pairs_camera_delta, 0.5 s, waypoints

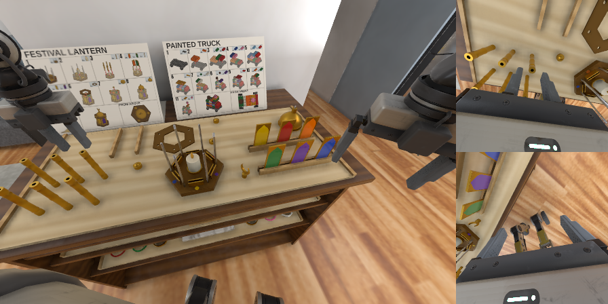R 265 28 301, 0 69 72, 87 36 -35, 110. L -374 -20 404, 0 69 72, 98 -16 15, 38. Base. Head 12 46. Camera 429, 0 -70 -72

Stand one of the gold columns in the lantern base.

R: position x=+0 y=+0 z=+0 | L: position x=+1 y=+29 z=+31 rotation rx=+0.0 ry=-0.1 rz=+0.1 | base forward=+0 left=+0 turn_left=+0.0 | head pan=+0.1 tilt=+0.0
